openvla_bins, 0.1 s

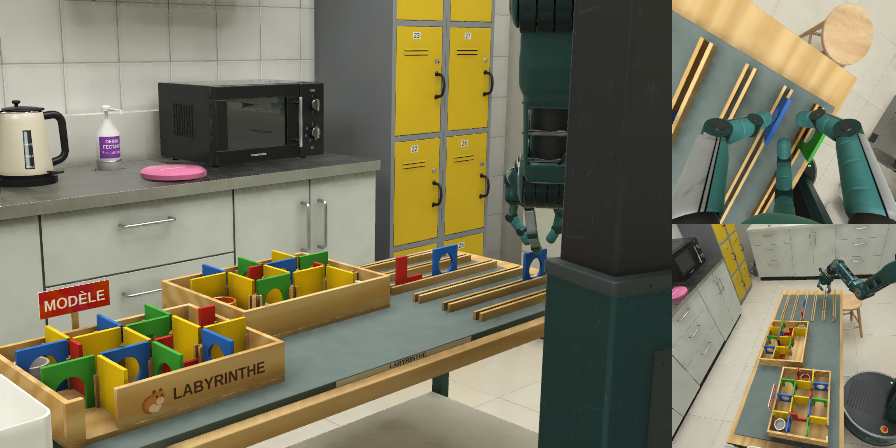R 398 32 1714, 24 88 41, 67 15 -73, 34, tips 0 -25 153, 22 13 152, -22 12 153. Base. Camera 486, 0 -98 -20

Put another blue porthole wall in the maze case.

128 132 129 128 129 128 47 128 130 128 126 127 128 130 127 128 128 128 128
